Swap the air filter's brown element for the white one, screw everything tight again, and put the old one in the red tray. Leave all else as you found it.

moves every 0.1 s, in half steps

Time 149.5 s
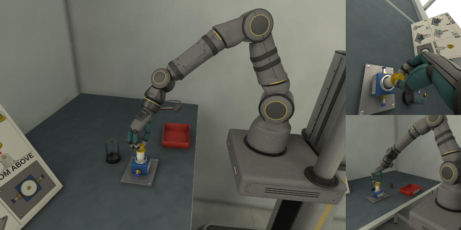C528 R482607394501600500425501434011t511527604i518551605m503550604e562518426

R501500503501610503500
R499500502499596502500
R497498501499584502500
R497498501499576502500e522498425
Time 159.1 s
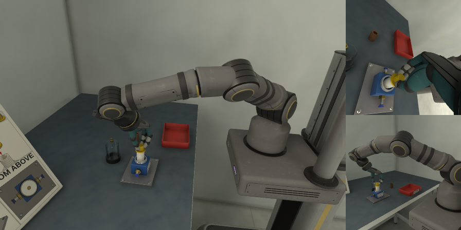C528 R481607394500600500559500580011t509527604i517551605m503550605e544546382

hold
hold
hold
hold
Rt510523491i500486495
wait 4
Rt506514495i498491497m500497499
R501498503t501502500i500498500m500499500
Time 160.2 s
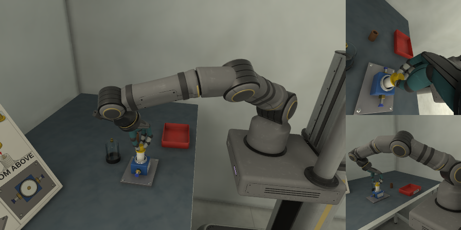C528 R481607394500600500559500581011t511528604i519551605m503550604e544546382

Rt500499500i500501500m500501500
R502498501t500499500i500501500m500502500
R502492501t501499500i500502500m500503500
R502482501500498500500t501498500i500503500m500503500
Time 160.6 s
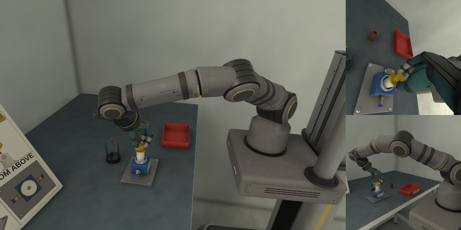C528 R481607394500600500559500581015t510525605i519553605m503552605e544546382

R498468503500492500500t502492499i500508499m500507500
R494454506500480500500t502497500i499503500m500502501
R486444508500460500500t501494500i499506500m501507501
R479438513500440500500t501491500i499509500m501511500
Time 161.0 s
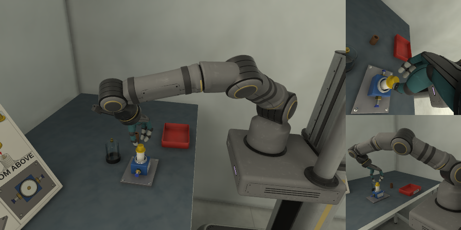C528 R481602395500600500554500584025t512520604i519558605m503557605e546543382

R469444519500418500500t501486500i500515500m501516500
R458454525500402500500t501484500i500516500m500517500
R448470531500390500500i500511500m500511500
R440482533500384500500t500493500
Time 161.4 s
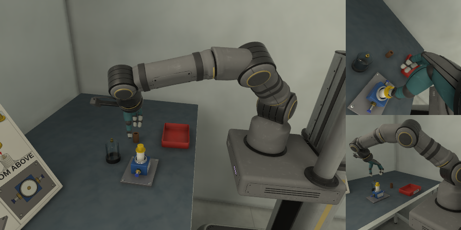C528 R476594397500600499514501599055t513506605i518574606m503573605e552535384

R435492537502382501500
R433498538502380501500
R435504537501380503500
R437512534499380502500
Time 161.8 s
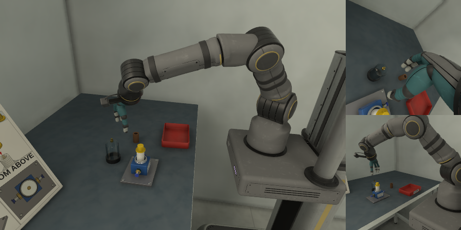C528 R465593403501600500446501584063t513502604i518577605m503577605e557527390

R447526530499382502500
R456536526499384502500
R466544520498392503500
R475546516498404503500
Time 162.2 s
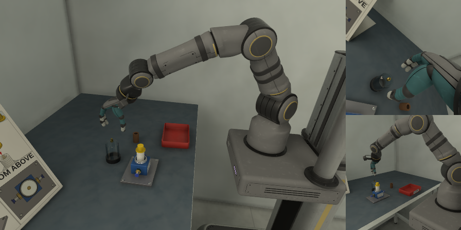C528 R457598407502600500407502536063t513502604i518577605m503577605e555523402

R481538512500426504500
R488526509500448504500
R493516508498470503500
R497508505
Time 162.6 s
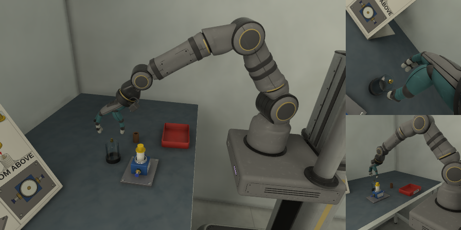C528 R455603408500600501400500503063t513502604i518577605m503577605e552523412

R498504503497494501500
hold
hold
hold
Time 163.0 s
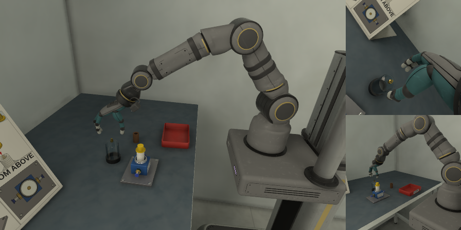C528 R455604408500600500400500501063t513502604i518577605m503577605e552523414

R500506500t500503500i500497500m500497500
R500514500t500506500i500496500m500498500
R500526500t500502500i500498500m500498500
R500538500t500507500i500495500m500497500
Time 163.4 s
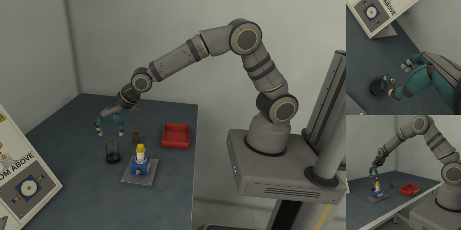C528 R455605408500600500400500501056t513505604i518574605m503575605e551524413

R500550500t500499500i500501500m500499500
R500556500t499500500i499500500
R500554500t500498500i500501500
R500546500t500503500i500497500m500497500
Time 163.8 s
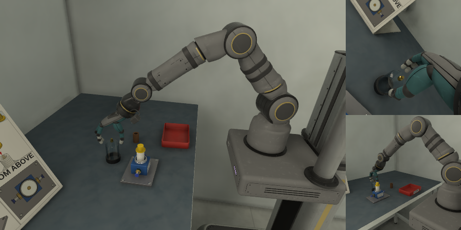C528 R455613408500600500400500501055t512506605i518573605m503574605e548526413

R500534500t500509500i500491500m500491500
R500522500t500512500i500488500m500488500
Rt500502500i500499500m500499500
R501506503500498500500t501509499i500495499m500498499
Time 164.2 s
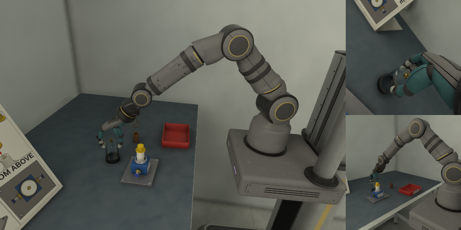C528 R455618408500600500400500501042t512512605i518567606m503567605e546528413

Rt502518496i500489498m500496498
Rt502524494i499484497m500492498
hold
Rt502524494i499482496m500491498
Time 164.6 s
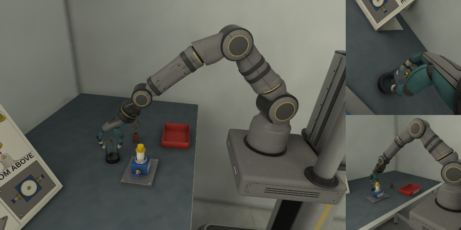C528 R455618408500600500400500500038t513515604i517566605m503566605e546528413

hold
hold
R500492500t501524494m501492499
R500482500500498500500
R500462500500488500500
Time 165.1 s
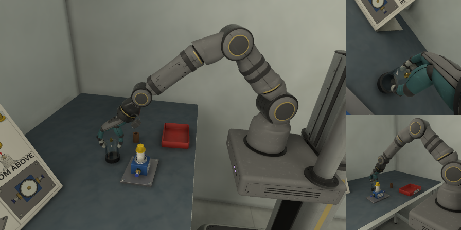C528 R455617408500600500400500499038t512515604i518566605m503565605e546528413

R503442499500472500500
R505420498500450500500
R507400499500428500500
R508386498500406500500
